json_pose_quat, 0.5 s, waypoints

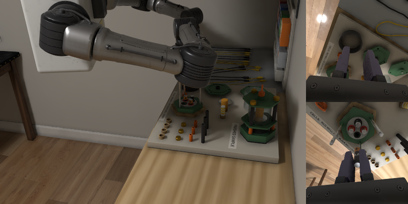R 384 80 191, 0 0 -100, 72 -70 0, 13. L 425 320 163, 0 0 -100, 100 10 0, 30. Base. Camera 340 -1117 728, -6 87 -48, 100 4 -6
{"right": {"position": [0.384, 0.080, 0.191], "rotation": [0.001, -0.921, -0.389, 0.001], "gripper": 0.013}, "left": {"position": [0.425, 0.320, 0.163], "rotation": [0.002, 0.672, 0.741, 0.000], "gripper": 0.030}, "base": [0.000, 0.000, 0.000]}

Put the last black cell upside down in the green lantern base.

{"right": {"position": [0.384, 0.081, 0.118], "gripper": 0.000}, "left": {"position": [0.425, 0.320, 0.164]}}
